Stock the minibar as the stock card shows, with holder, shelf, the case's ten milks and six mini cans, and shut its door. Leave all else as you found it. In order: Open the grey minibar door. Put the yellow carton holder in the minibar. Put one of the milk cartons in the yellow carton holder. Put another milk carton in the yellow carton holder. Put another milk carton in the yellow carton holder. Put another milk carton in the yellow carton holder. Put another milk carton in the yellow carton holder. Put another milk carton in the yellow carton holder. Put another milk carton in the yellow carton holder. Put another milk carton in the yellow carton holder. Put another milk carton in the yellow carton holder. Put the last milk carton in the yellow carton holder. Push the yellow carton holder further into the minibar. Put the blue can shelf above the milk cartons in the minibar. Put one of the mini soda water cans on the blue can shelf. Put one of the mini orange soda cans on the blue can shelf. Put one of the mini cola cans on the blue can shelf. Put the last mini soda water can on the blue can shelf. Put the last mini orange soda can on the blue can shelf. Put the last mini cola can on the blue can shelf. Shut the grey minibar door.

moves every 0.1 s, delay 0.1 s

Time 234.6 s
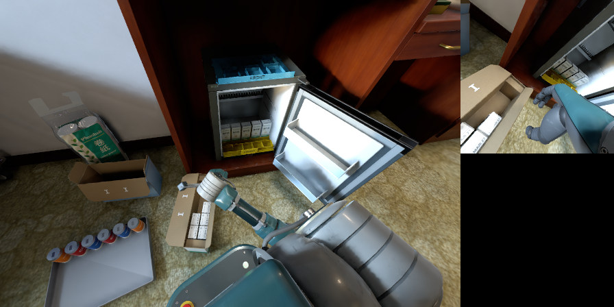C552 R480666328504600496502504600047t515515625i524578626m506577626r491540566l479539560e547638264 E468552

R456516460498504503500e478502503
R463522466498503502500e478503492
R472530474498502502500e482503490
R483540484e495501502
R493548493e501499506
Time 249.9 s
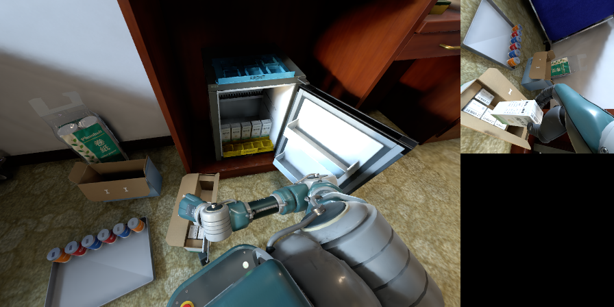C553 R468653307509589545403497525033t516523624i524570625m507571625r490543556l478542551e566615301 E468552

R535496559501524500500
R538495558500524499500e518478508
R540495555500525499500e516479508
R542495551501526500500e513483504
R544495545501528500500e512486502
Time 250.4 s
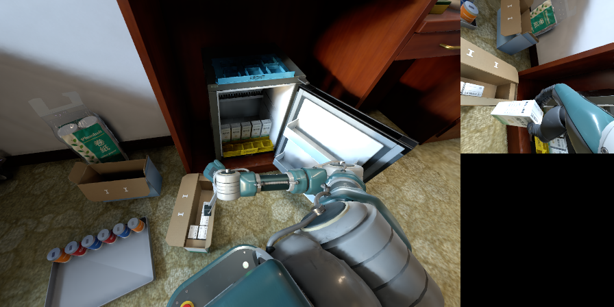C553 R489651338529589536424498565033t516523624i524570625m507571625r490543556l478542551e577604304 E468552

R547495543501528499500
R551495544501528499500
R554496546500528499500
R552497546501523497500
R547499546502517495500
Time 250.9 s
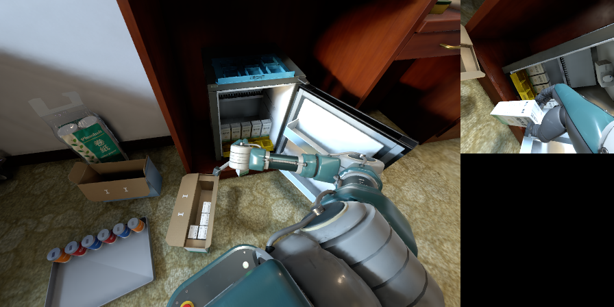C553 R516650362543589517468498595033t516523624i524570625m507571625r490543556l478542551e583597305 E468552

R542501547502509493500e500491507
R538503548502503491500e497493508
R534503548503500490500e493498508
R530504549503500492500e488503509
R523506549502499495500e483506511
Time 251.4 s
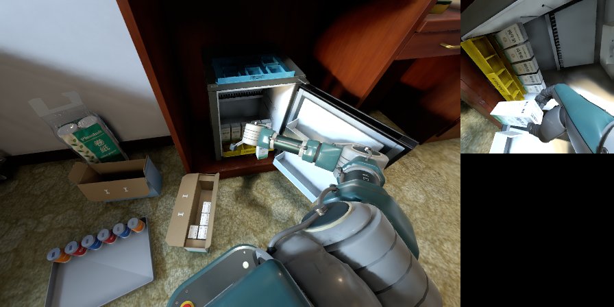C553 R540651387557582511484498599033t516523624i524570625m507571625r490543556l478542551e582593308 E468552

R516507548501499498500e478507513
R508508544
R502509537
R499506521
hold
